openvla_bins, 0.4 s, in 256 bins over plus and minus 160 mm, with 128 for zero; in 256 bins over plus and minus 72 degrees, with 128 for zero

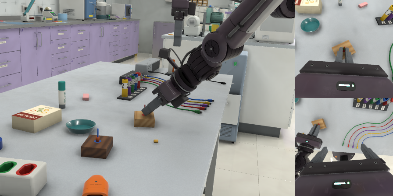R 92 -176 1008, -5 96 27, 11 -26 96, 110. L 2 33 914, -66 56 51, 49 -20 85, 7. Camera 313, 5 -96 -26

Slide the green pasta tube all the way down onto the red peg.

128 128 128 128 128 128 255 128 128 127 128 128 128 52
